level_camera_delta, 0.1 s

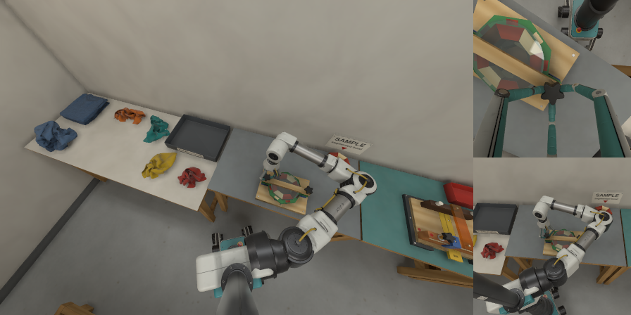R 178 915 392, 0 100 0, -95 0 31, 32, tips 0 -22 199, 20 11 199, -20 11 199. Base. Camera 1045, 0 87 50, 100 1 0

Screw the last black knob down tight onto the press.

R500499497500498500486t500501500i499499499m501499500 B500500500
